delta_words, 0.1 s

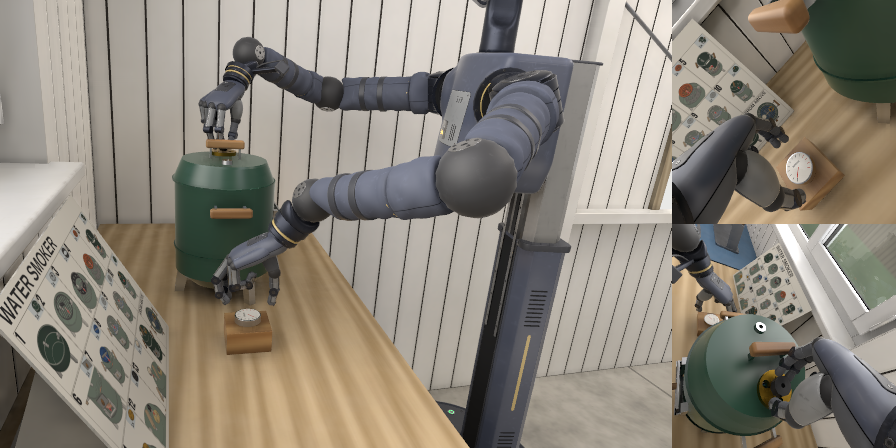R -232 176 1099, -1 100 -2, -40 -2 -92, 29, tips 14 25 124, 24 68 125, 6 69 125, -10 41 60, -22 41 54. L -124 407 819, 0 100 1, 100 0 1, 66, tips 15 -6 125, 23 -87 125, 6 -87 125, -10 -40 66, -22 -40 59. Base. Camera 1251, 3 30 95, 100 -8 0

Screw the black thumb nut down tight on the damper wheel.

R left 1 near 1 tipnear 1 ccw 23 open 1t500500500i499500500m500500500r500500502l500500502 L right 0 close 1t500500500i500500500m499500500r500500500l500500499 B500500500
